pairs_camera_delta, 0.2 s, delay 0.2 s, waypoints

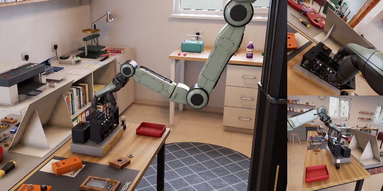R -190 86 1805, 0 95 33, -95 -10 29, 51, tips 19 21 148, 30 90 150, 8 90 150, -13 52 68. Base. Camera 839, 0 -95 -32

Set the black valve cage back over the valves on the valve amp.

position x=+1 y=+8 z=+2 rotation rx=-0.2 ry=-0.2 rz=+0.0 grip=-14 thumb thumb_x=+1 thumb_y=+20 thumb_z=-4 index index_x=-1 index_y=-10 index_z=-2 middle middle_x=-1 middle_y=-10 middle_z=-3 ring ring_x=+0 ring_y=+0 ring_z=+0 | base forward=+0 left=+0 turn_left=+0.1
